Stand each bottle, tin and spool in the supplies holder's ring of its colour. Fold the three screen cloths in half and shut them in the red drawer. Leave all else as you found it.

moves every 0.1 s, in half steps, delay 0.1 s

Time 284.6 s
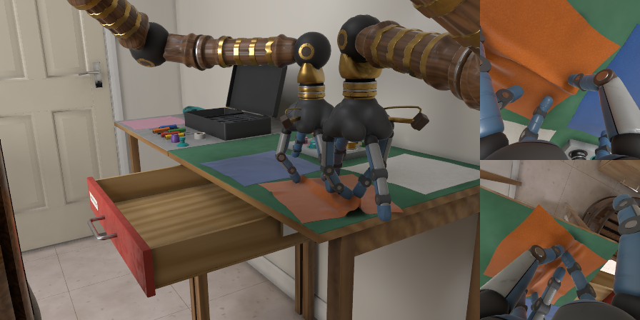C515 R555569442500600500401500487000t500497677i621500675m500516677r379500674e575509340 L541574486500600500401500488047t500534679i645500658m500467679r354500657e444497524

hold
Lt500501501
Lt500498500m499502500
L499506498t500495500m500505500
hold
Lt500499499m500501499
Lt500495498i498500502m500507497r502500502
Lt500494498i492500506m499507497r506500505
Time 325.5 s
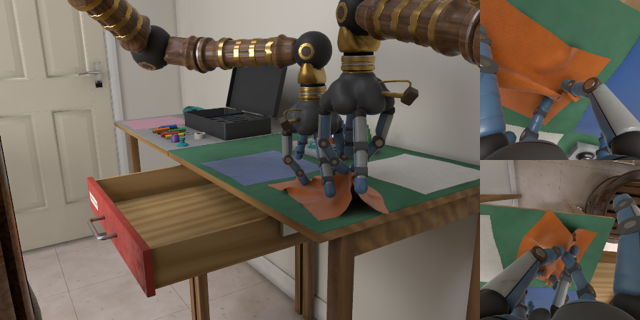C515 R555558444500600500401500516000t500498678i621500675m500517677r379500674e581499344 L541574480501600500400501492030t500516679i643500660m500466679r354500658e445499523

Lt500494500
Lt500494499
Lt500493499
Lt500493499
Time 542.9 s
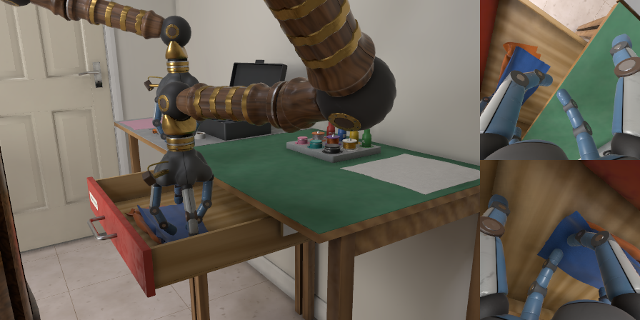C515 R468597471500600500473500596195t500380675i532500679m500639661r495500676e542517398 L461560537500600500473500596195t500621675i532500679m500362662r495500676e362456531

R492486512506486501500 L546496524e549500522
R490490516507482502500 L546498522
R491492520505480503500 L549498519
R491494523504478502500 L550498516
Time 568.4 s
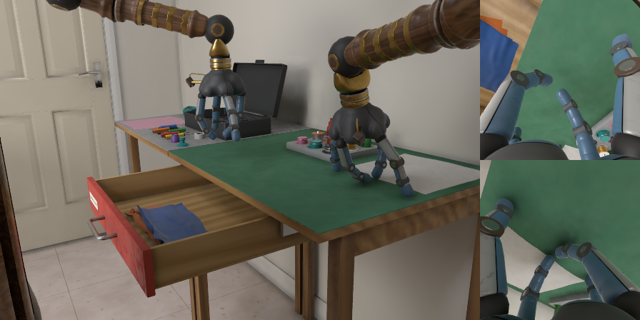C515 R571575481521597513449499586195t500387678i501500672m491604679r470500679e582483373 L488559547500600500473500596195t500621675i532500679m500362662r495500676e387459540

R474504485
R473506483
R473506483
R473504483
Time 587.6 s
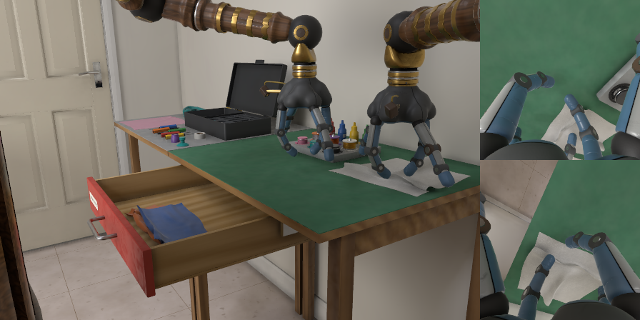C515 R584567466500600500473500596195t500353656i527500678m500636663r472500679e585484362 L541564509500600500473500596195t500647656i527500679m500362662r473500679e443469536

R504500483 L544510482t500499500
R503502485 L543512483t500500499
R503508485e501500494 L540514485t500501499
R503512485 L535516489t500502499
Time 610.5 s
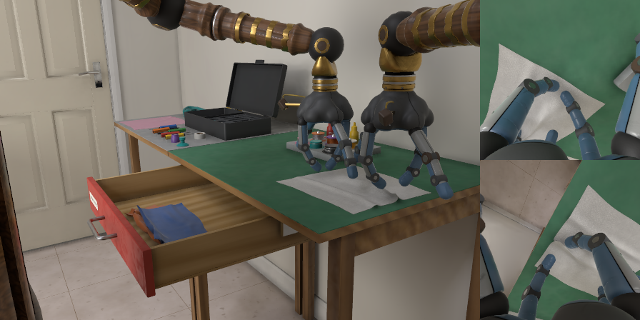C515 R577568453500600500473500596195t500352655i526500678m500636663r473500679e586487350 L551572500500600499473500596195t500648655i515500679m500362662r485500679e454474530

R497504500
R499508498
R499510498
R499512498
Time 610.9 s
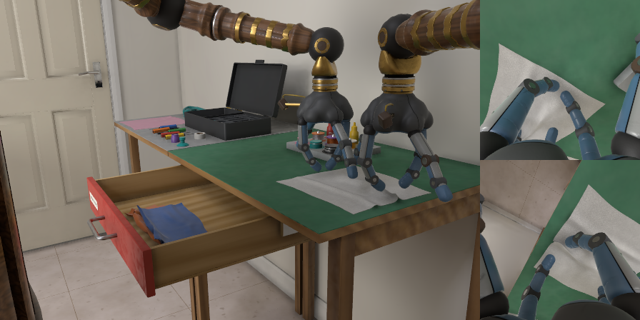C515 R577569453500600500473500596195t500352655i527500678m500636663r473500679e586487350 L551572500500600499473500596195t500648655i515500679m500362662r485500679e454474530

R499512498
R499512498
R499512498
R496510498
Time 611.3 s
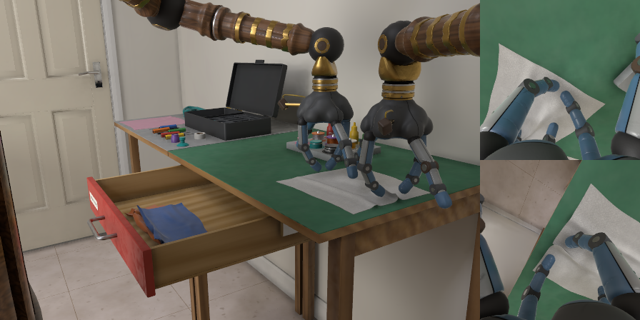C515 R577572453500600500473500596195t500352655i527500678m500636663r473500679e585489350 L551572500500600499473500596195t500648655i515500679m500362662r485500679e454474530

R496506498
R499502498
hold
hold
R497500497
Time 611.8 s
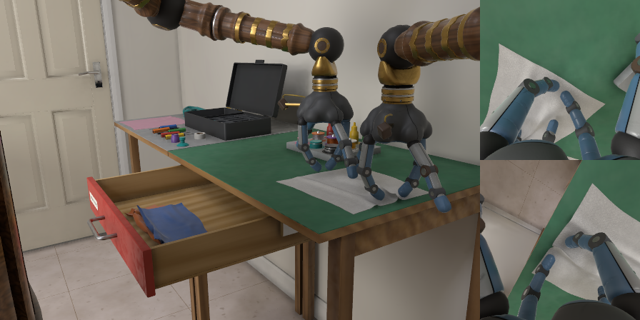C515 R577574453500600500473500596195t500352655i527500678m500636663r473500679e585490350 L551572500500600499473500596195t500648655i515500679m500362662r485500679e454474530

R496500498
R496500498
R496500498
R497500497
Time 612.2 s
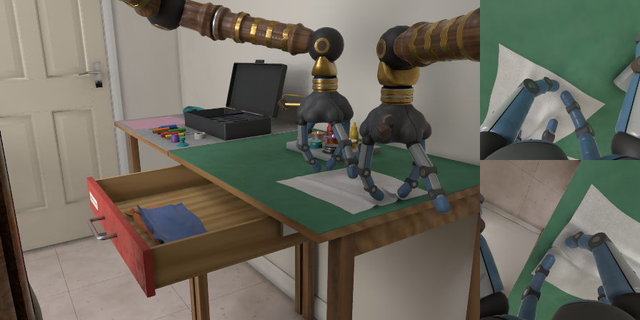C515 R576574453500600500473500596195t500352655i527500678m500636663r473500679e585490350 L551572500500600499473500596195t500648655i515500679m500362662r485500679e454474530

hold
hold
Ri495500500r505500500
hold
Ri495500500r505500500
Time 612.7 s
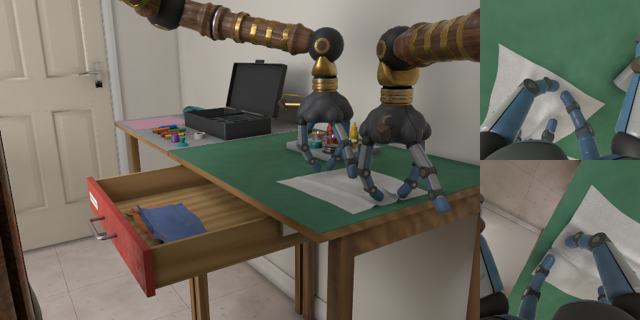C515 R576574453500600500473500596195t500352655i527500678m500636663r473500679e585490350 L551572500500600499473500596195t500648655i515500679m500362662r485500679e454474530

Ri495500500r505500500
Ri495500500r505500500
Ri495500500r505500500
Ri495500500r505500500
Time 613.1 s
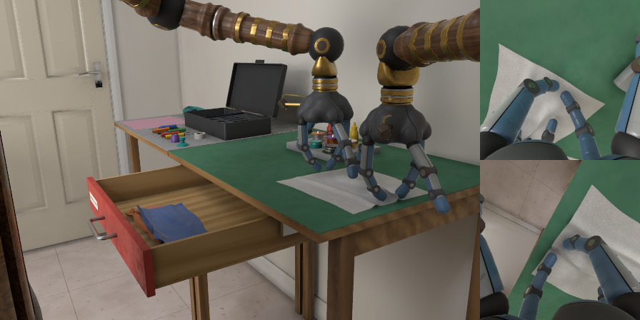C515 R576574453500600500473500596195t500352655i520500679m500636663r479500680e585490350 L551572500500600499473500596195t500648655i515500679m500362662r485500679e454474530

Ri495500499r506500499
Ri493500498r507500498
Ri493500497r508500497
Ri493500497r508500497
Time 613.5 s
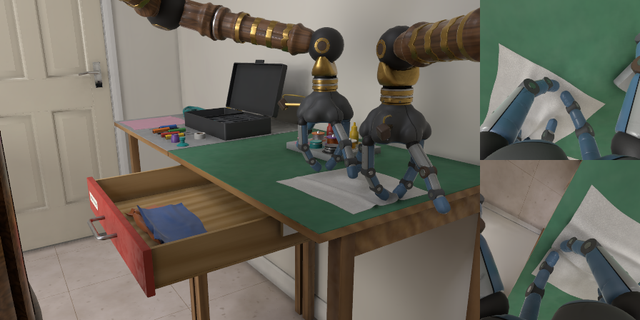C515 R576574453500600500473500596195t500352655i513500678m500636663r485500679e585490350 L551572500500600499473500596195t500648655i515500679m500362662r485500679e454474530

Ri493500497r508500496
Ri494500498r508500497
hold
Ri494500497
Rr507500496
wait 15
Li505500500r495500500
hold
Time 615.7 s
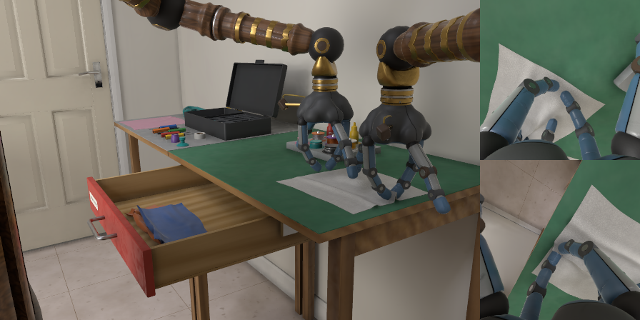C515 R576574453500600500473500596195t500352655i509500677m500636663r490500678e585490350 L551572500500600499473500596195t500648655i515500679m500362662r485500679e454474530

Li505500500r495500500
Li505500500r495500500
Li505500500r495500500
Li505500500r495500500
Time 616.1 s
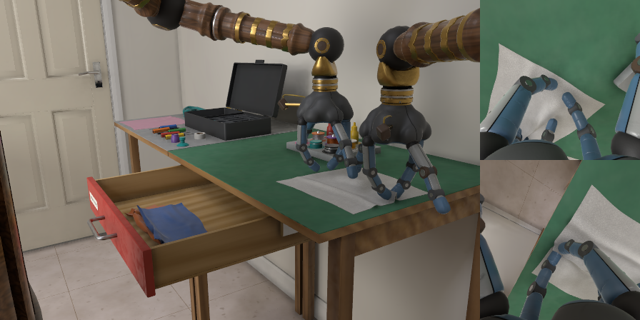C515 R576574453500600500473500596195t500352655i509500677m500636663r490500678e585490350 L551572500500600499473500596195t500648655i520500679m500362662r481500678e454474530

Li505500500r494500501
hold
hold
Lr499500500
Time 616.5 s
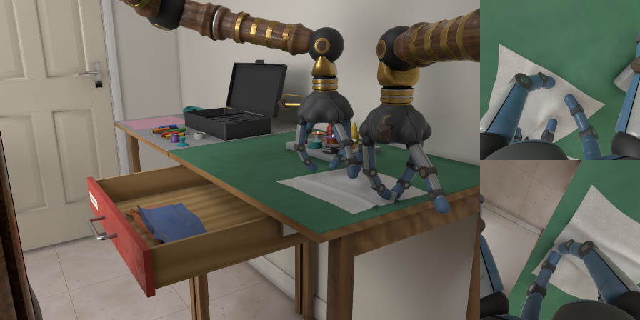C515 R576574453500600500473500596195t500352655i509500677m500636663r490500678e585490350 L551572500500600499473500596195t500648655i526500679m500362662r474500679e454474530

Lt500499500
L497498500
hold
L497500500t500502499
hold
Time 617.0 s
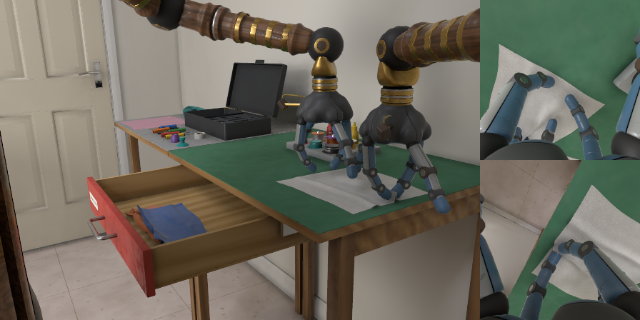C515 R576574453500600500473500596195t500352655i509500677m500636663r490500678e585490350 L551572500500600499473500596195t500645657i527500679m500362662r473500679e454474530

hold
R499494498 Lt500499501
R499490498
R498486501
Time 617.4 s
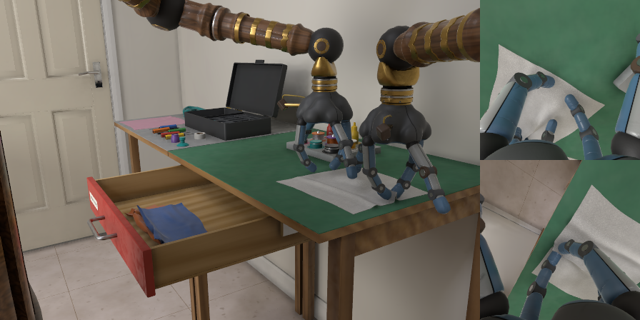C515 R576574453500600500473500596195t500352655i509500677m500636663r490500678e585490350 L551572500500600499473500596195t500648655i527500679m500362662r473500679e454474530

R498482501
R498478501
R498478501e505486506
R498478501
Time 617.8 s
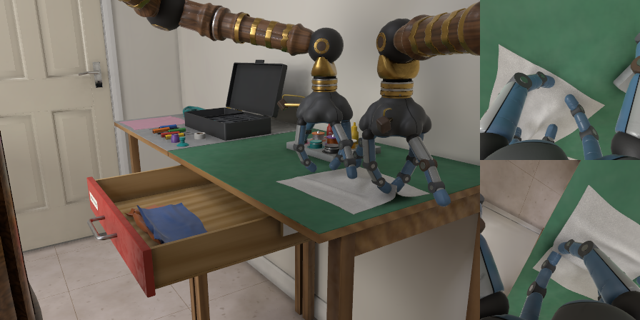C515 R576570453500600500473500596195t500352655i509500677m500636663r490500678e586489350 L551572500500600499473500596195t500647656i527500679m500362662r473500679e454474530

R498478501
R498478501
R498478501
R499478498
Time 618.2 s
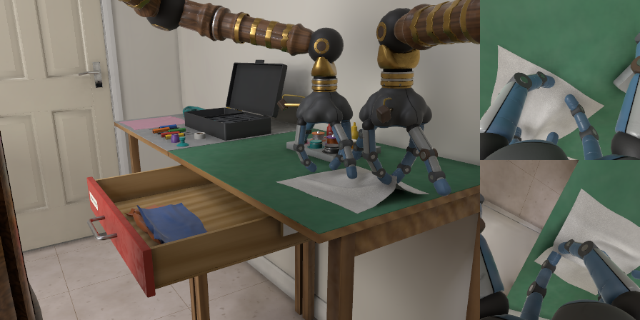C515 R576566454500600500473500596195t500352655i509500677m500636663r490500678e587486350 L551572500500600499473500596195t500647656i527500679m500362662r473500679e454474530

R499480498
R498484501
R498490501
R500494500
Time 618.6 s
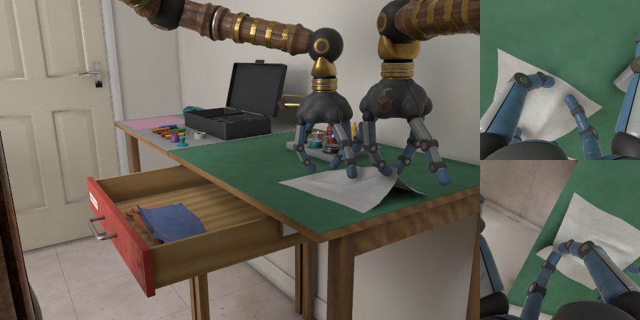C515 R576562454500600500473500596195t500352655i509500677m500636663r490500678e587485351 L551572500500600499473500596195t500647656i527500679m500362662r473500679e454474530

hold
hold
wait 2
L502498499
hold
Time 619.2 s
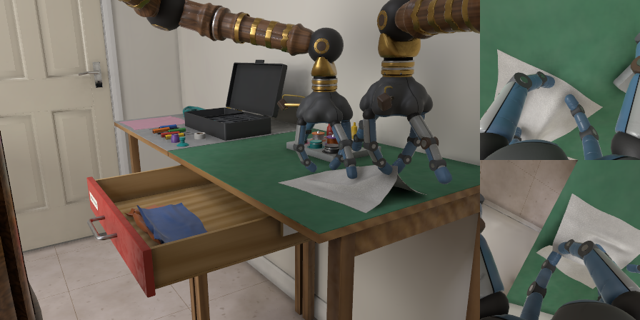C515 R576561455500600500473500596195t500352655i509500677m500636663r490500678e587484351 L551572500500600499473500596195t500647656i527500679m500362662r473500679e454474530

L504500499
L507500499
L507502499
L507504499
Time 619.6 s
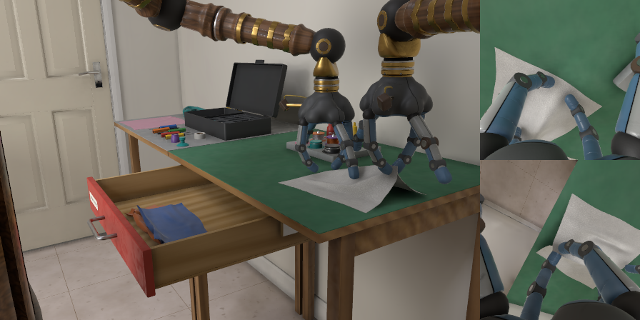C515 R576561455500600500473500596195t500352655i509500677m500636663r490500678e587484351 L552572500500600499473500596195t500647656i527500679m500362662r473500679e455475530

L504506499
L502506499
L502504499
L502502499
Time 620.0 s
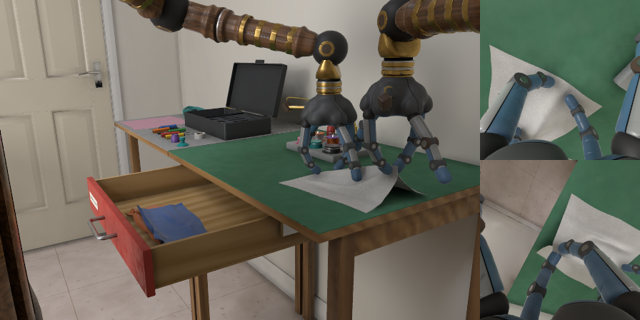C515 R576561455500600500473500596195t500352655i509500677m500636663r490500678e587484351 L553574501500600499473500596195t500647656i527500679m500362662r473500679e456476529

hold
hold
hold
hold
hold
L499500498
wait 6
Li495500500r505500500
hold
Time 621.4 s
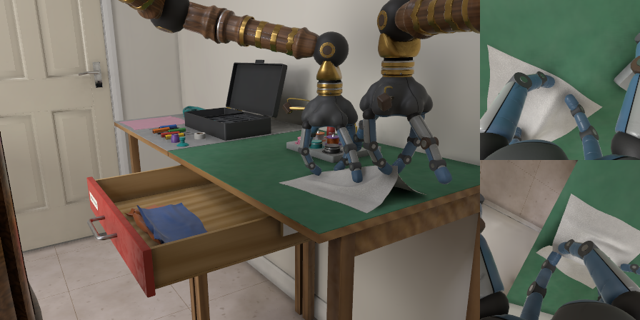C515 R576561455500600500473500596195t500352655i509500677m500636663r490500678e587484351 L554574501500600499473500596195t500647656i527500679m500362662r473500679e456476528

Lr505500500
Li495499500r505500500
Li495499500r505500500
Lr505500500
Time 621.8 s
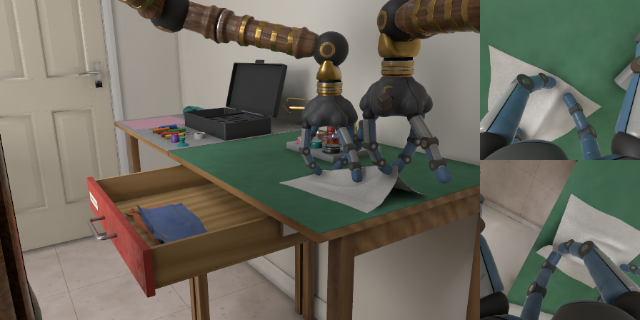C515 R576561455500600500473500596195t500352655i509500677m500636663r490500678e587484351 L553574500499600499473500596195t500647656i524500680m500362662r479500679e457476528

Li495500500r505500500
Li495500500
Li494500499
Li493499498
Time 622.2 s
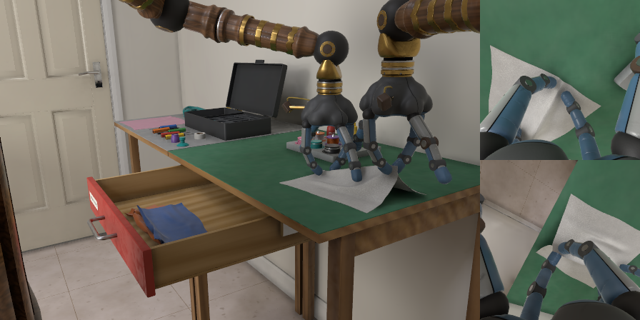C515 R576561454500600500473500596195t500352655i509500677m500636663r490500678e587484351 L553574500499600499473500596195t500647656i523501681m500362662r484500680e457476528

Li492499498
hold
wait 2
Lt500500499
L503504500
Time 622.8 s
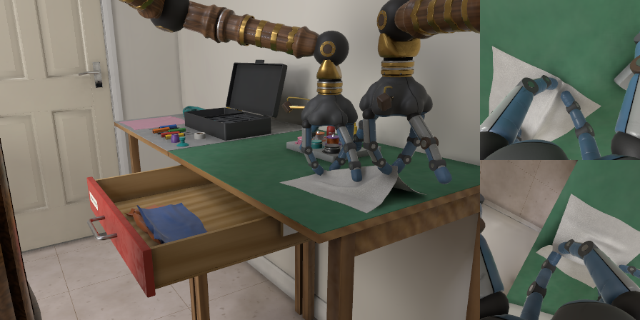C515 R576561455500600500473500596195t500352655i509500677m500636663r490500678e587484351 L553574500499600499473500596195t500647656i520500681m500362662r485500679e457476528

L504504502t500501499
L505504503
hold
L504504502
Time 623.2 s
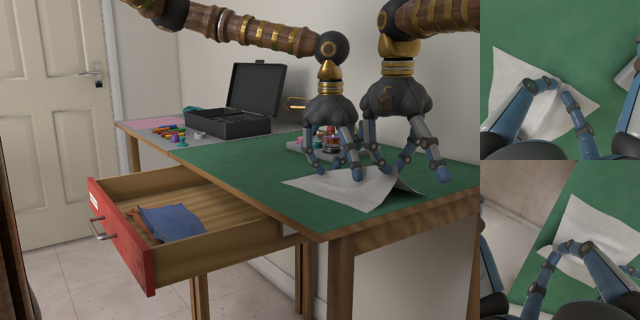C515 R576561455500600500473500596195t500352655i509500677m500636663r490500678e587484351 L554574501499600499473501596195t500648655i518500681m500362662r485500679e457476528

hold
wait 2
L500504500
L497504500
L496504498
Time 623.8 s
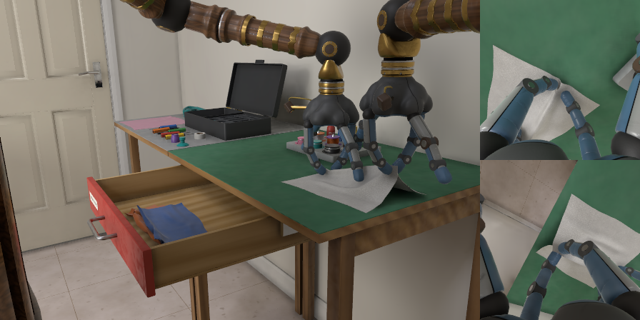C515 R576561455500600500473500596195t500352655i509500677m500636663r490500678e587484351 L554574501499600499473500596195t500648655i518500681m500362662r485500679e458476528

L496504498
L496502498
L496502498i498500499
L497502497
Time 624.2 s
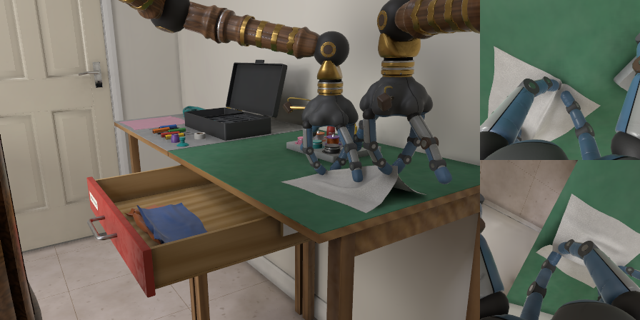C515 R576561455500600500473500596195t500352655i509500677m500636663r490500678e587484351 L554574501499600499473500596195t500648655i516500680m500362662r485500679e457476528

L497502497
hold
Lr501500499
hold
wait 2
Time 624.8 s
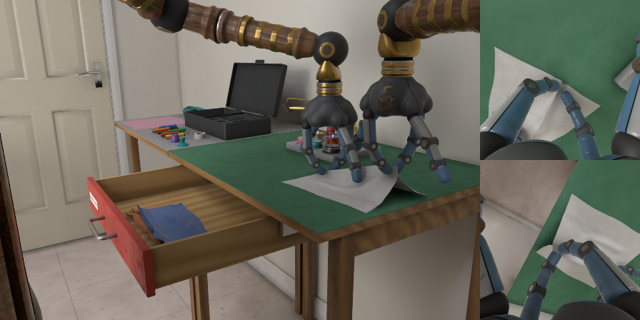C515 R576561455500600500473500596195t500352655i509500677m500636663r490500678e587484351 L553574500500600500473500596195t500648655i515500679m500362662r486500678e456476528

L497500497
L496500498
L496500498
L495500497
hold
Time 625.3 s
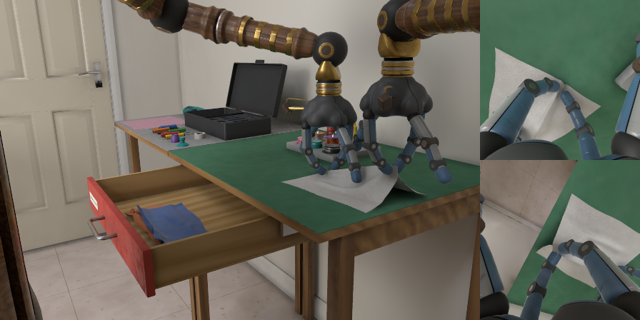C515 R576561455500600500473500596195t500352655i509500677m500636663r490500678e587484351 L553574500500600500473500596195t500648655i514500679m500362662r486500678e456476529

hold
hold
Li492500497r507500497
hold
Li492500496r507500497
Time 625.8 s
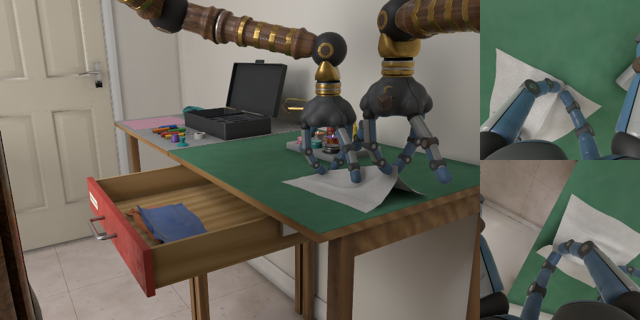C515 R576561455500600500473500596195t500352655i509500677m500636663r490500678e587484351 L553574500500600500473500596195t500648655i510500677m500362662r488500677e456476529

Li494500497r507500497
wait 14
L497496497
L497492497
L499486498
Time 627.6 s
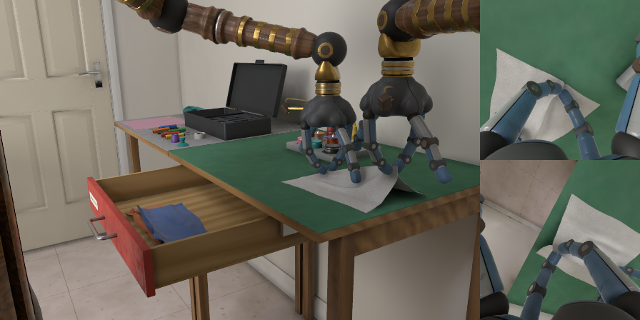C515 R576561455500600500473500596195t500352655i509500677m500636663r490500678e587484351 L553574500500600499473500596195t500648655i509500677m500362662r490501677e456476529

L497484500
L497480500
L500478500e508486501
L500480500
